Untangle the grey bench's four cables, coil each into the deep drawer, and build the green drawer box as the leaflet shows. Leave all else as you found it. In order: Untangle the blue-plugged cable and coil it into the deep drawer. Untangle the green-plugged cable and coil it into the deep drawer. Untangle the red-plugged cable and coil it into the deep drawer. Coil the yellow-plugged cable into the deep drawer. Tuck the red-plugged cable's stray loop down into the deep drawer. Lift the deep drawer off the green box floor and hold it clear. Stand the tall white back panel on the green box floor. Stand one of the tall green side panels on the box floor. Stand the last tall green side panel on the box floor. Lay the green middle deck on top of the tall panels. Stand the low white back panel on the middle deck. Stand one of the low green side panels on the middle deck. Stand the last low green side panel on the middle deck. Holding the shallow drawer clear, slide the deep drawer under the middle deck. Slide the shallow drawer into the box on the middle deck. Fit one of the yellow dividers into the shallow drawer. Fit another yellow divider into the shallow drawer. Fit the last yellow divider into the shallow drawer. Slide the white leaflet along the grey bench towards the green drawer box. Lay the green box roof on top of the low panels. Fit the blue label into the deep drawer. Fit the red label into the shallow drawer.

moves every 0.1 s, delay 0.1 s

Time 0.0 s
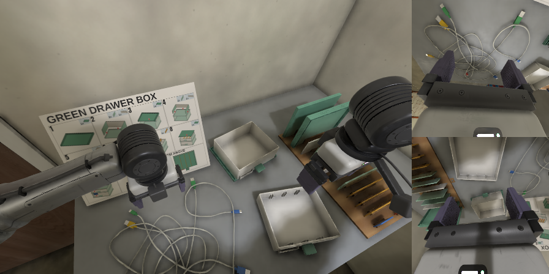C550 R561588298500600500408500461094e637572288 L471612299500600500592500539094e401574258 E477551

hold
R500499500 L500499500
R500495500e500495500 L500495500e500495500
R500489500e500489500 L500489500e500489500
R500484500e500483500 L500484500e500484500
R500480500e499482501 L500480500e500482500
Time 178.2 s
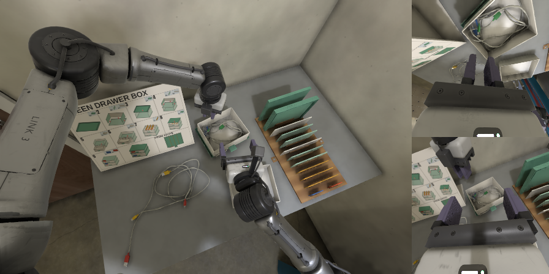C566 R524636303489532594599500512085e584652207 L504652341500600500594500467020e435569317 E517566

hold
hold
L491503492500499500512e491496500
L481506483500497500500e482495500
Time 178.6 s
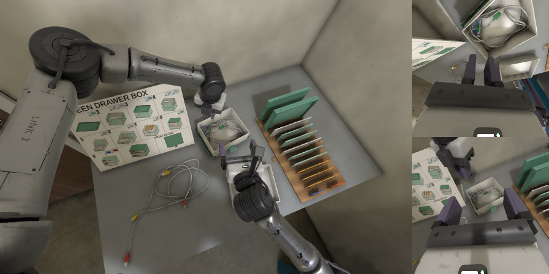C566 R524636303489532594599500512085e584653208 L504653340500600500595500467020e435569317 E517566

L472510475500496500500e473496499
L468512468500495500500e471495497
L470513464500495500500
L474513463500495500500e472507496
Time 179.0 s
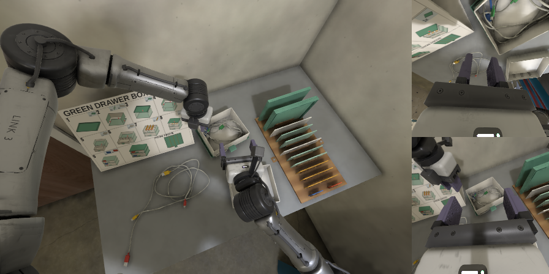C566 R524636303489532594599500512085e584653207 L491657328500600500596500473032e425567316 E517566

L480511467499496500500e474516495
L485510470499496500500
L487511466500496500500
L486514459500495500500
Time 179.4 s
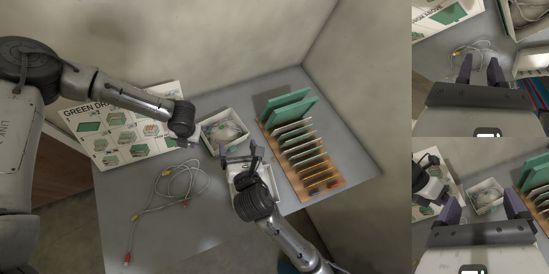C566 R524636303489532594599500512085e584653207 L483662314500600500598500480032e415571315 E517566

L485514454500494500500e492513497
L487514452500494500500e495517497
L490515451499495500500e499521497
L494515451499495500500e503523498
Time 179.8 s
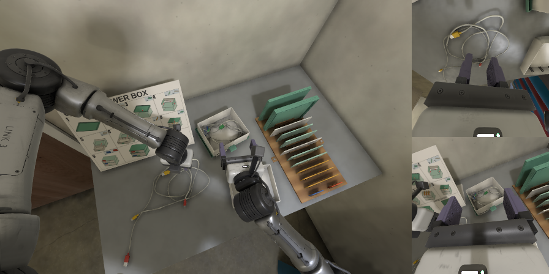C566 R524635303489532594599500512085e584652208 L477668294500600501599500488032e411577313 E517566

L499513455500495500500
L503512459500495500500
L506512465500496500500
L507515470500497500500
